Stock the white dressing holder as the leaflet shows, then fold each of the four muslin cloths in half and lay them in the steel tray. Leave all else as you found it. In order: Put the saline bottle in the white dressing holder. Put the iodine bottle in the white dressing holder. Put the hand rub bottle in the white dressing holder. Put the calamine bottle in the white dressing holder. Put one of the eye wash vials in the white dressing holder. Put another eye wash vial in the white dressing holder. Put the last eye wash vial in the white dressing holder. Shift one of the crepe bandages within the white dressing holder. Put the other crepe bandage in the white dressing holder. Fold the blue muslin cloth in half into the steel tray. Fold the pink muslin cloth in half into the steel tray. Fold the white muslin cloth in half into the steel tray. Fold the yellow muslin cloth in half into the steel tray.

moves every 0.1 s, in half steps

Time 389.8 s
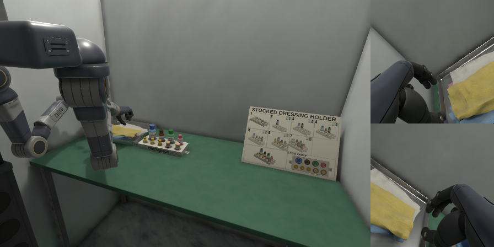C522 R415606518514591539530458586026t515526624i524567625m506568625r490540566l478539560e427601407 L366605538513591539470541414050t515486624i524421625m506420625r490459566l478461560e341604427

hold
L500500498
hold
L502500502t500496500i500504500m500504500
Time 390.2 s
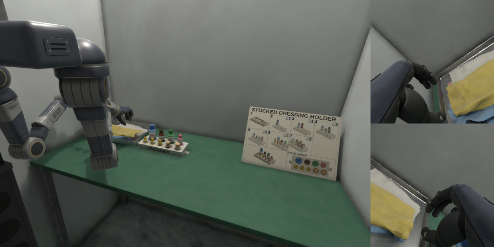C522 R416606518514591539530458586026t515526624i524567625m506568625r490540566l478539560e427601407 L365605536513591538470541414050t515486624i524421625m506420625r490459566l478461560e340605426

L510504517498500500500t500488500i500512500m500512500
L521512536494500503500t500488500i500512500m500512500
L524514545492500503500t500489500i500512500m500513500
L526516545492500503500t500490500i500505500m500506500
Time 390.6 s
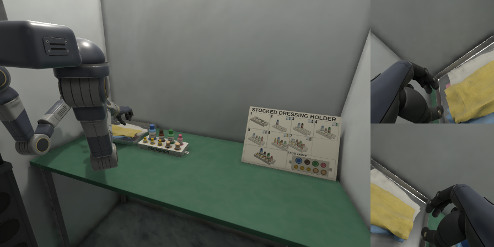C522 R415606518514591539530458586026t515526624i524567625m506568625r490540566l478539560e427601407 L369608543512593535469537412025t515474625i524434625m506434626r490459566l478461560e343603434

L523518541492500503500t500497500i500505500m500506500
L524518535492500503500t500496500i500504500
L524522527494500503500t500498499i500502499m500502499
L525526521494500503500t501492498i499504499m500504498r500500498l501500498e521486522
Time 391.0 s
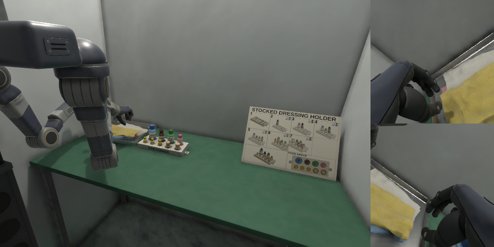C522 R415606518514591539530458586026t515526624i524567625m506568625r490540566l478539560e427601407 L374612551510595529468531410014t515468624i524439625m506439625r490459566l478461560e347599442

L524528517494500503500t500498500i500501500m500501500r500501500l501500500
L526528517494500503500t500495499i500503500m500503500r500500499l500500499
L524530517494498503500t500493498i500504499m500504499r500500497l500500498
L522528517494500501500t500502500i500499500m500498500r500500501l500500501
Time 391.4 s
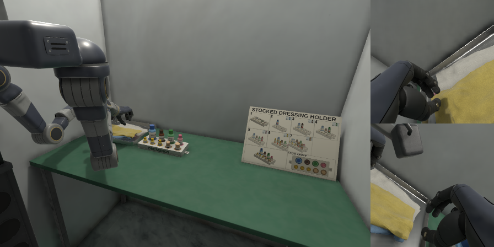C522 R415606518514591539530458586026t515526624i524567625m506568625r490540566l478539560e427601407 L379619555508597524468525409004t515462623i523443625m506443624r490460564l479461558e351597446

L518526514494500501500t500505502
L511526509496500502500r500500502
L508526503498500502500
L506522501
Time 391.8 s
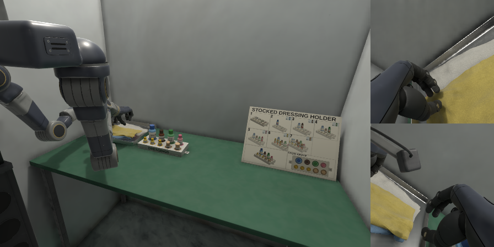C522 R415606518514591539530458586026t515526624i524567625m506568625r490540566l478539560e427601407 L382626558507598521468522408012t515467625i523440625m506439625r490460566l479461560e352595449

L504518501500500500500
L500516502
L498514502
L498510502
